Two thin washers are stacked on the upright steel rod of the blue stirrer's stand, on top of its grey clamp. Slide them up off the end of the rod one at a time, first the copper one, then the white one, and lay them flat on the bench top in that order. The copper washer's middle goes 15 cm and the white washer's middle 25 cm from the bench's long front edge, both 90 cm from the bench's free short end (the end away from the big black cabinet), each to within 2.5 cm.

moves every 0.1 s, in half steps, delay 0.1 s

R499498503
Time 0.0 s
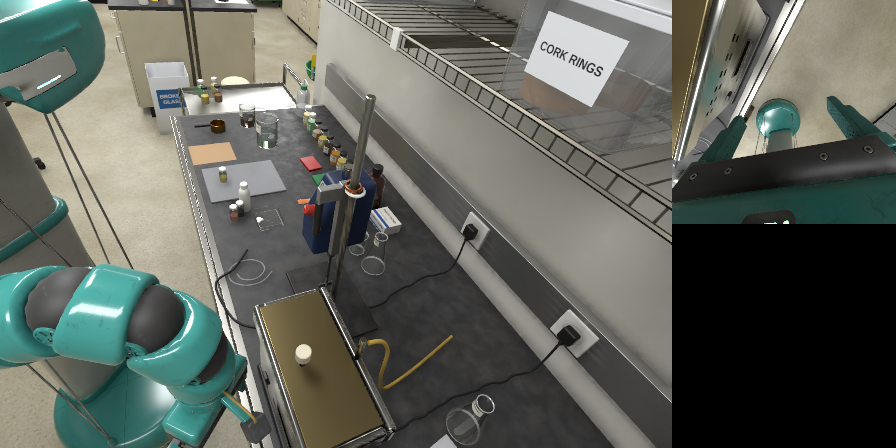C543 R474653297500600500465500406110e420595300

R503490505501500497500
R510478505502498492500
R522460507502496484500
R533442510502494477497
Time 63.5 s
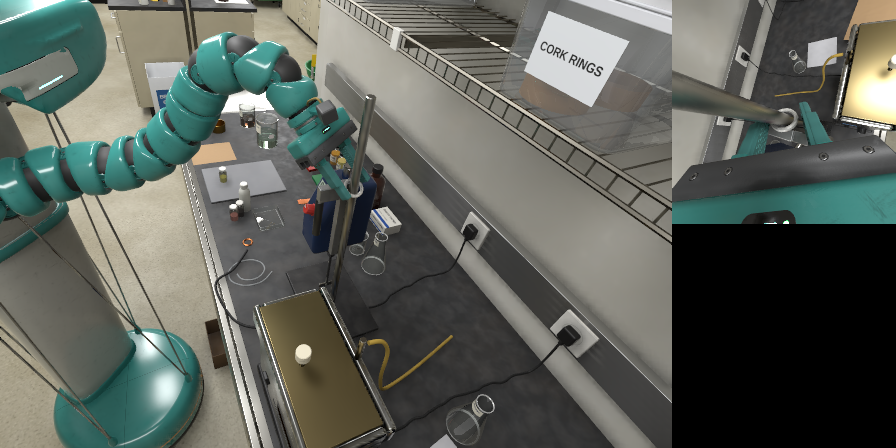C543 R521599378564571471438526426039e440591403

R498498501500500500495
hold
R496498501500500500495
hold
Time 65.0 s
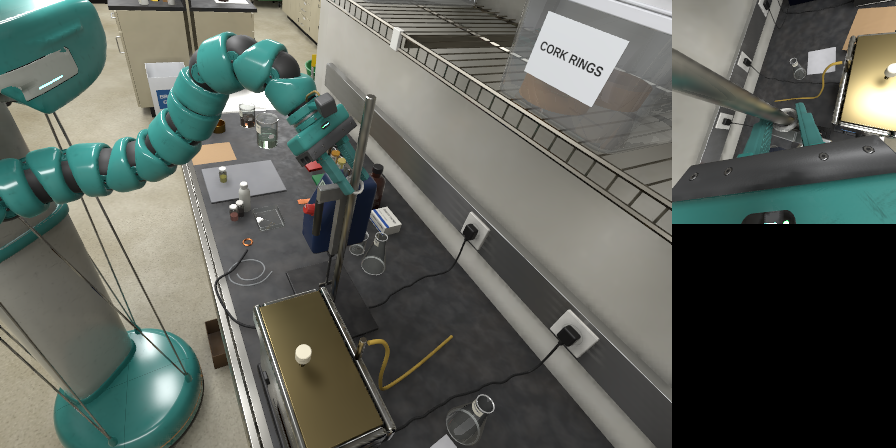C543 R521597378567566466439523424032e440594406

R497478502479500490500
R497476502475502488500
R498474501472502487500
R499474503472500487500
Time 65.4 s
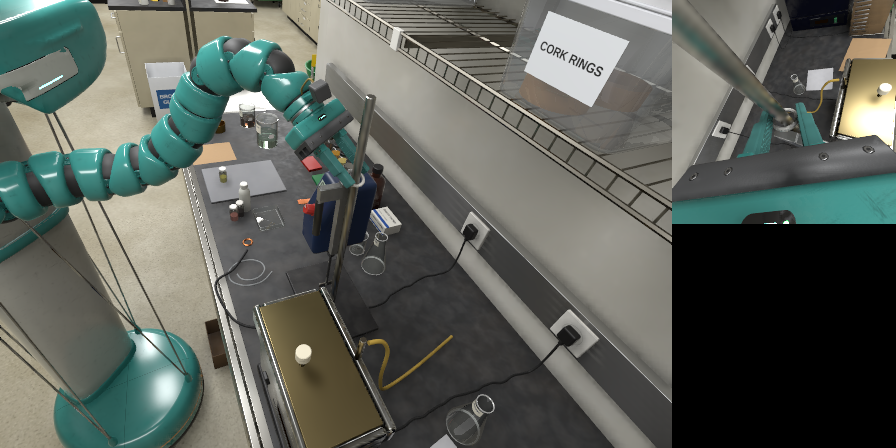C543 R521592379571554455440514421032e438599411

R497478502472496487500
R497478502474494486500
R497468502478490488500
R497458502480486492500
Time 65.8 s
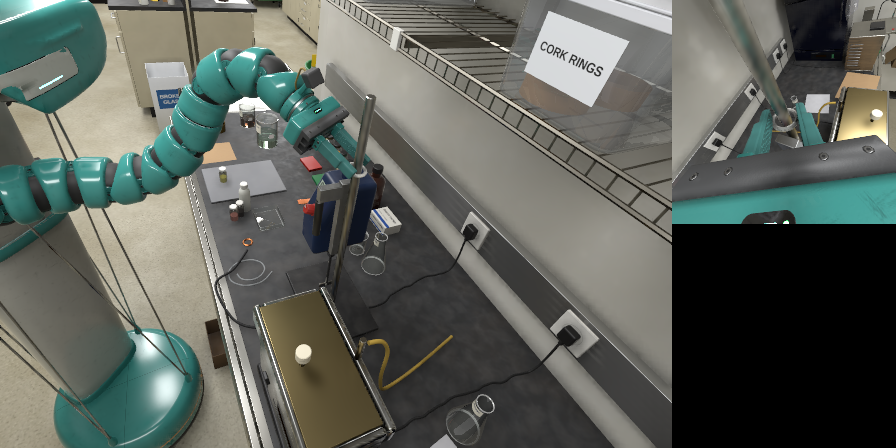C543 R521587379577538449443504418032e437606412

R498444501488480493500
R498432501498474497500
R497424499500472500500
R498424501500470500500
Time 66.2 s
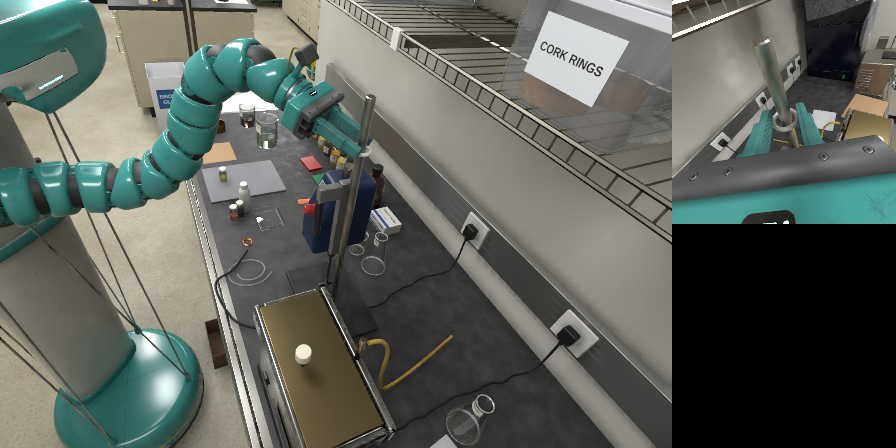C543 R521575379586532460457500410032e438600407

R499422503500470500500
R497420502500470500500
R498420504500470500500
R494422506501470497500e489426464
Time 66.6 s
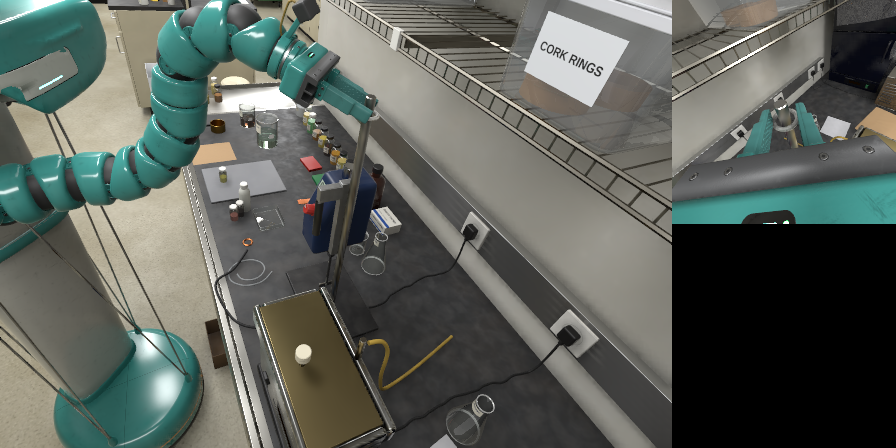C543 R521559380592533479478499403032e438584399

R486436526499468496500
R473450551499468491500
R465482578498470489500
R460514596499474491500
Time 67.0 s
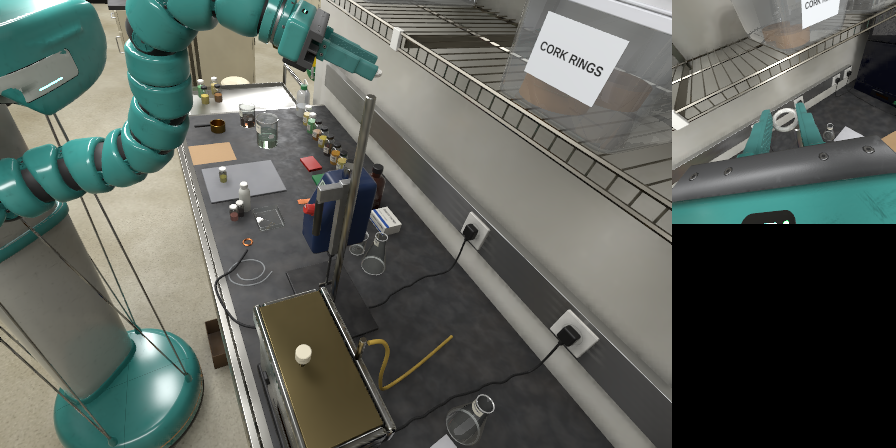C543 R518546387596529500500499400032e435580395

R462542599498478494500
R464556595498482494500
R465570590498486497500
R465576585498488501500
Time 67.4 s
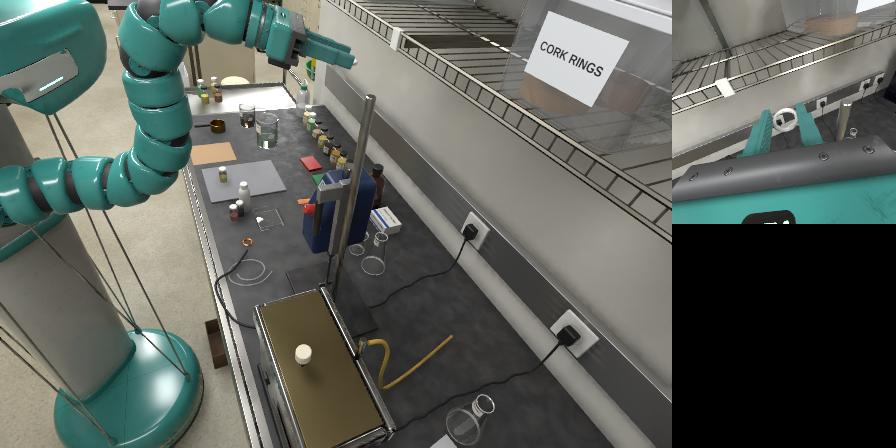C543 R510556407596523513515497401032e435596396

R463576579498488501500
R464580576498488501500
R464588569498490504500
R463590565499490506500
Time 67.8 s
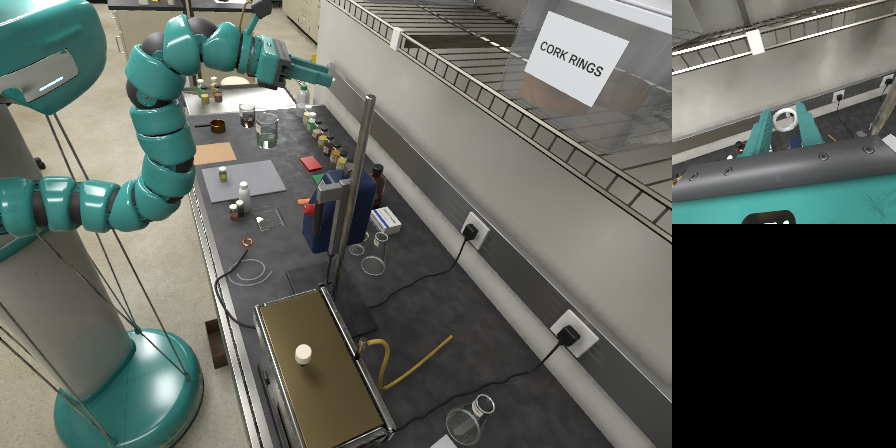C543 R503572423595523521523495403032e433611399

R464596562499490506500
R465596556499492506500
R466600551498492508500
R469602547498492508500
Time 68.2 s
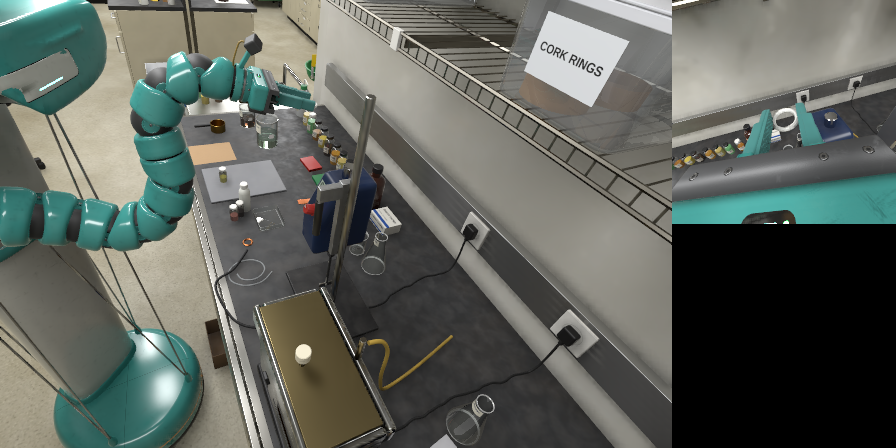C543 R496592436593527527529495404032e428628402

R470604541498492508500
R471610536498490508500
R474610529499490510500e476580482
R476614525499492510500e475580480
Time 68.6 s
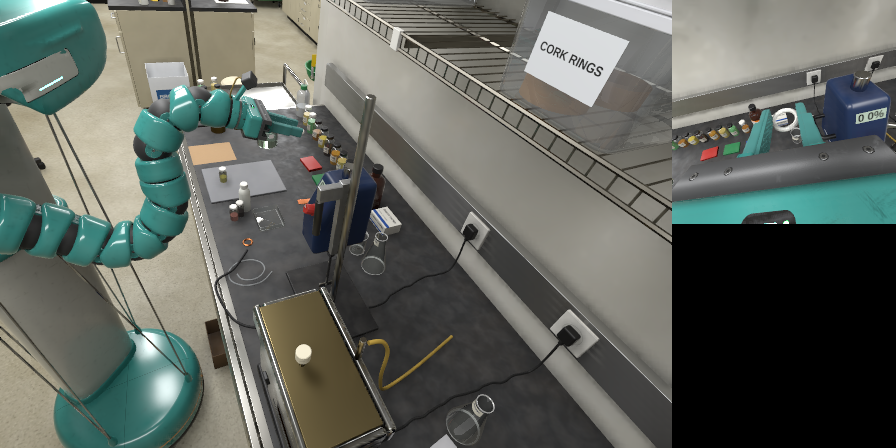C543 R490614444589532533536495407032e423645402

R479612523501492509500
R478610521501490509500
R480614518499492510500
R482612516499492510500
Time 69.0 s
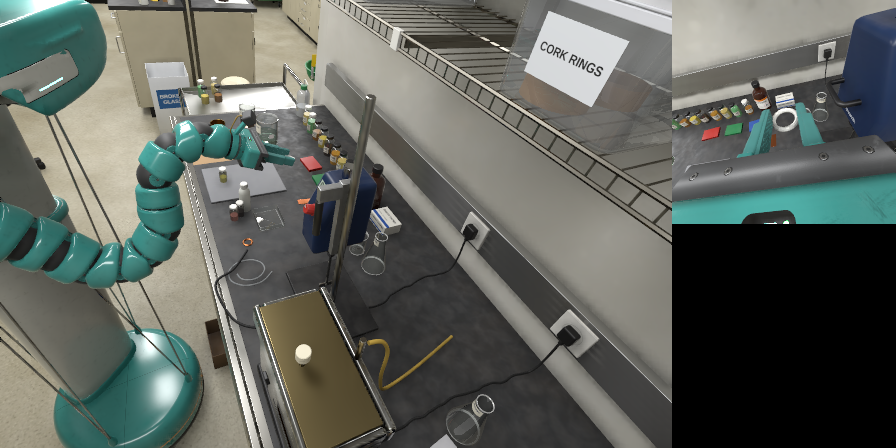C543 R486638449585538538542498409032e417662398

R483612518499492510500
R484610515499492510500
R483612518497494509500
R486610519497496509500
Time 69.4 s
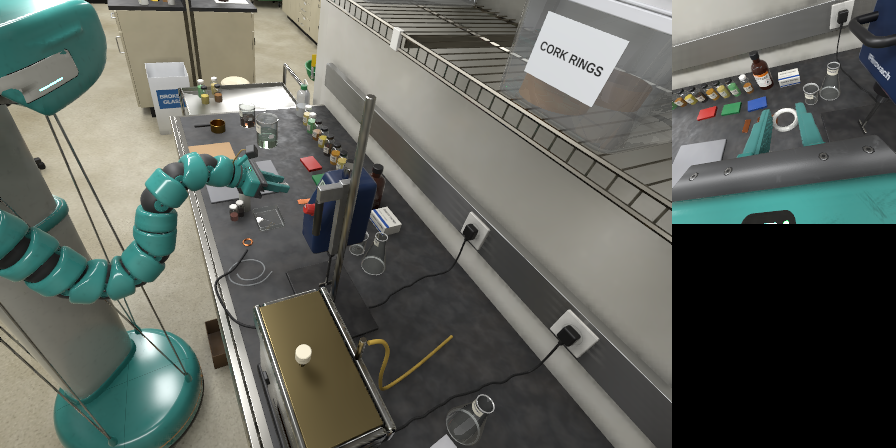C543 R483662452579544542546501411032e409676395

R488612522497498509500
R492612524495498510500
R495606529493500512500e484534508
R496608531493502512500
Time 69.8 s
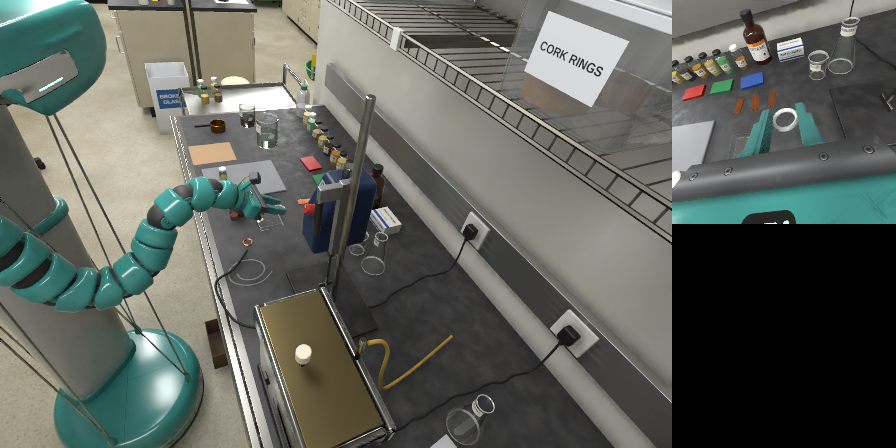C543 R481686457575551542548501412032e404686396

R499602532492504510500
R499596527491504508500
R498580518
R497568507
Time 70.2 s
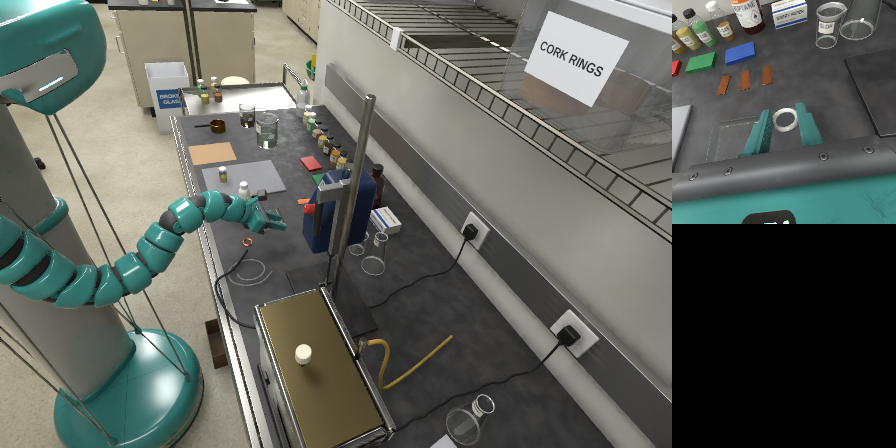C543 R482708463572559537545499411032e401692401

R497550499
R499536498
R499526498
R498518501
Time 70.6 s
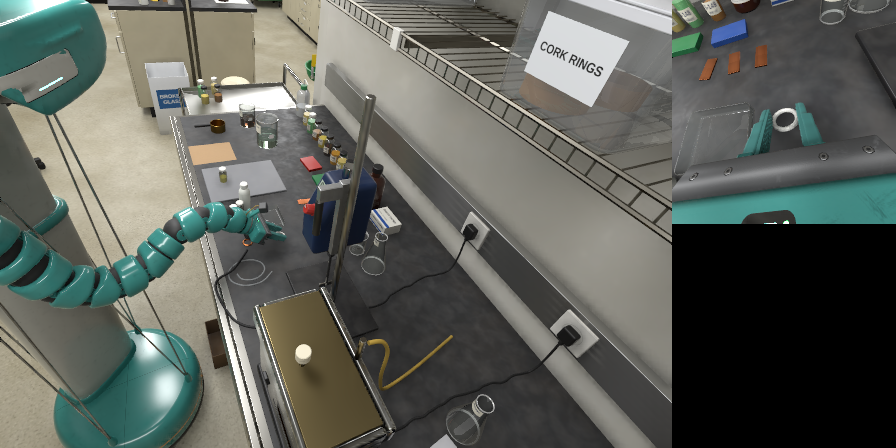C543 R481718463572559536545500411032e399696400

hold
R498504501
hold
hold
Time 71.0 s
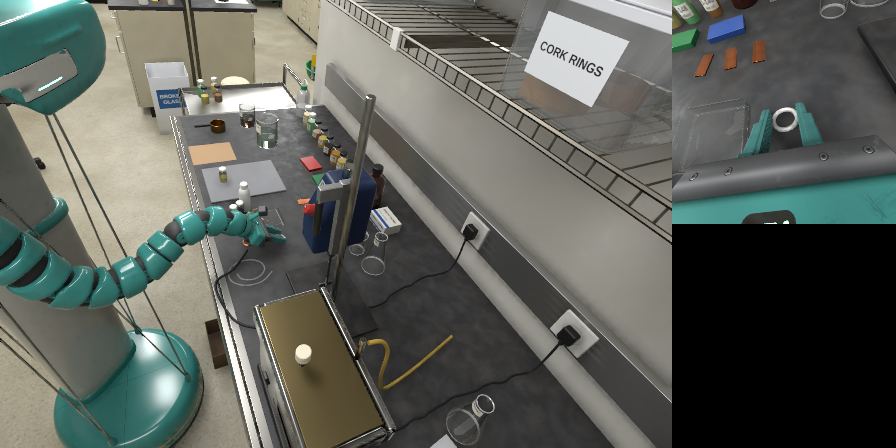C543 R481720463573558537545499411032e399697400

R498502501499500503512
hold
hold
hold
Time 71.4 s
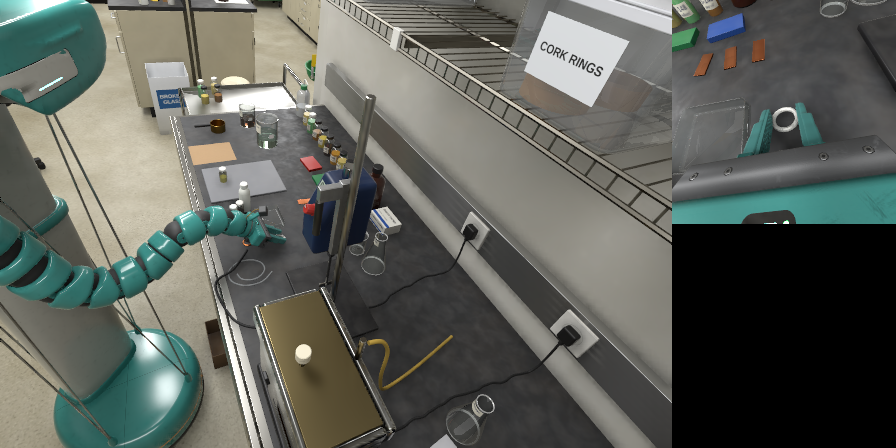C543 R481720463572559536545500411043e399697400

hold
hold
hold
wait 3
R504500502
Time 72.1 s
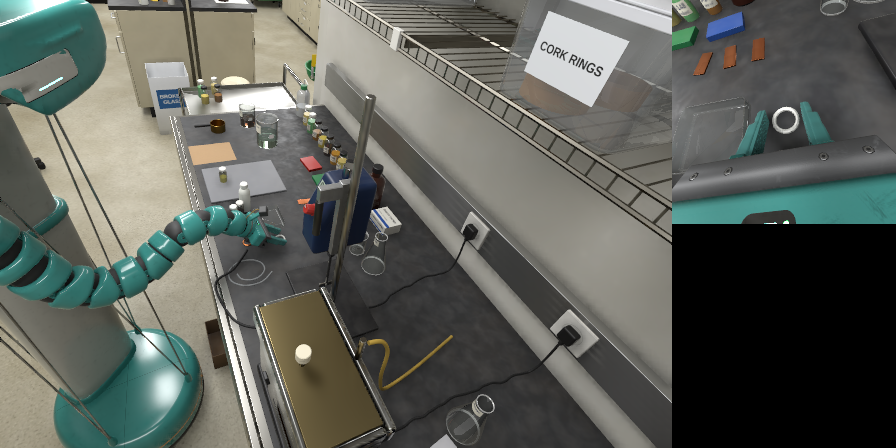C543 R481720463572559537545500411044e399697400

hold
hold
hold
R498486501
R498470501
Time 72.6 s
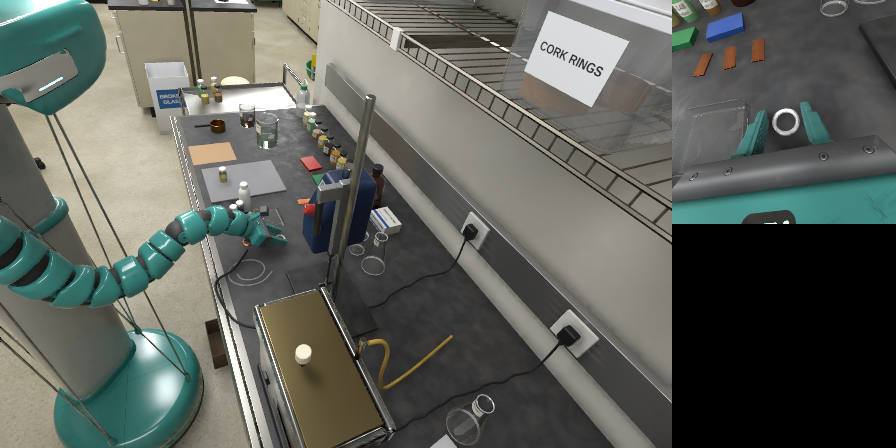C543 R482720463572559537545500411044e399696400

R497450499
R493438497
R484426494e509470496
R473416491e507466496
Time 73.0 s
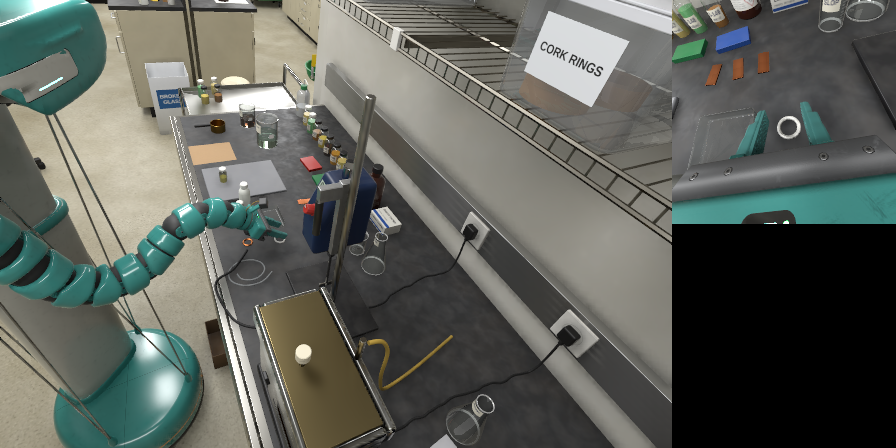C543 R481708463572559537545500411044e401691400

R472422490e504468499
R478434493e505472504
R487454494e505478504
R489468498e504484502
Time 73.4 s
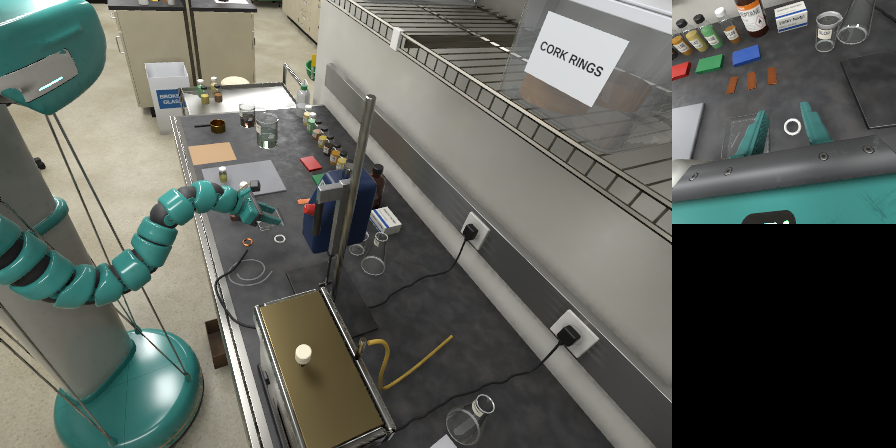C543 R476693461572559537545500411044e402685400

R493484500
hold
hold
hold
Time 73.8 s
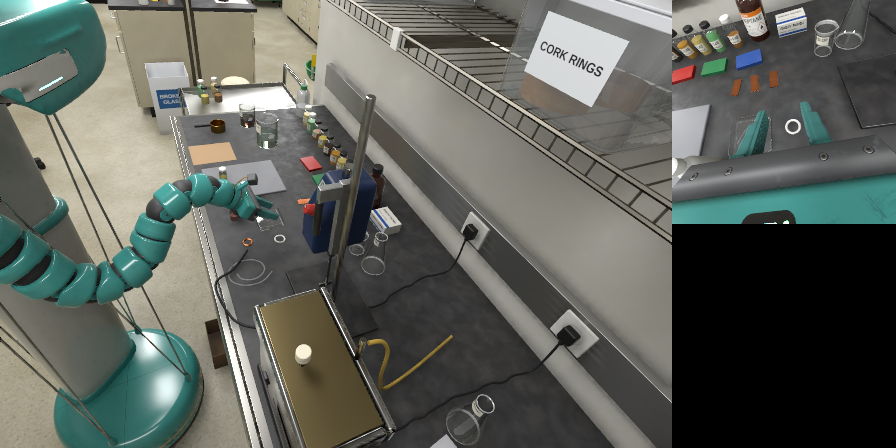C543 R475690460572559537545500411044e402684400

hold
hold
hold
hold
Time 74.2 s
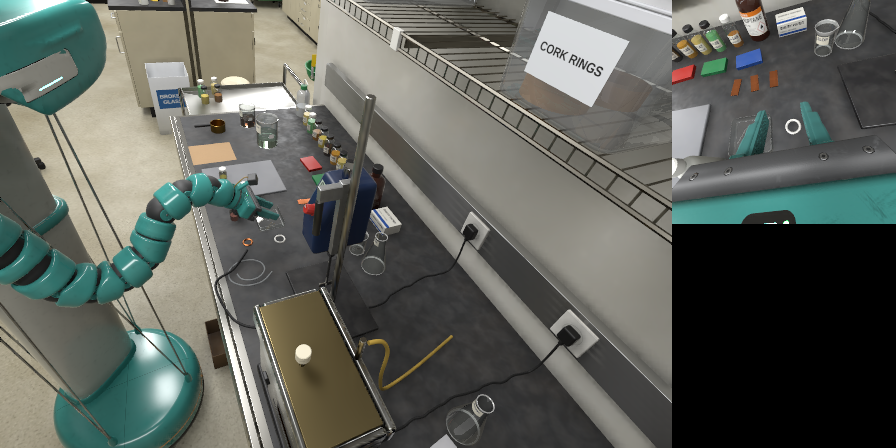C543 R475690460572559537545500411044e402684401

hold
hold
hold
hold
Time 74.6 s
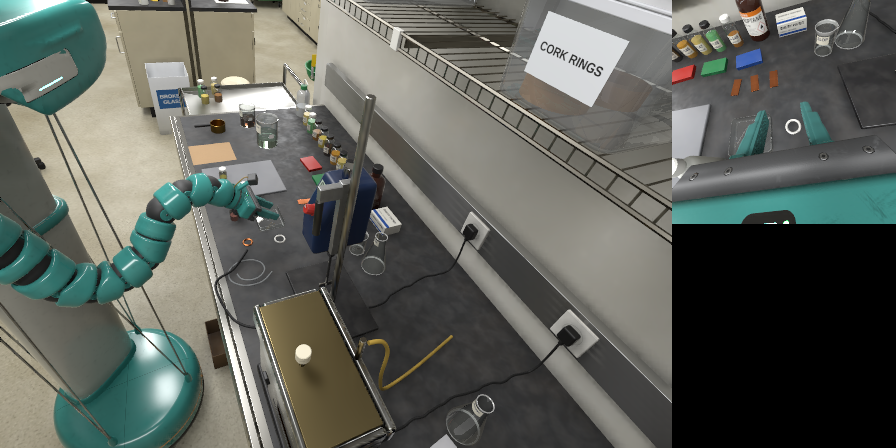C543 R475690460572559537545500411044e402684401

done
